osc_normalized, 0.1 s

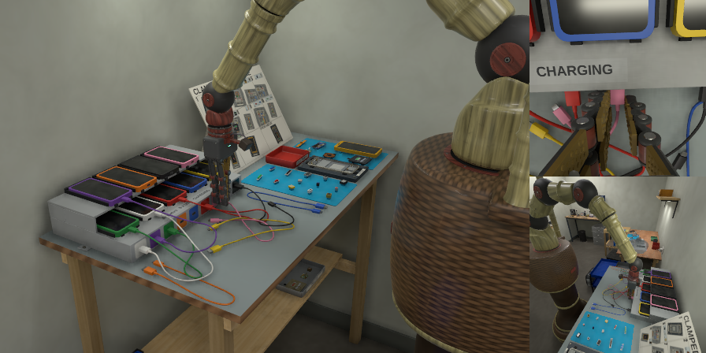R 690 -61 39, -2 0 -100, 0 -100 0, 15. Base. Camera -38 994 662, 45 -80 -40, -87 -50 1

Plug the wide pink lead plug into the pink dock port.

[-0.043, 0.004, -0.022, -0.002, 0.014, 0.000, 1.00, 0.000, 0.000, 0.000]
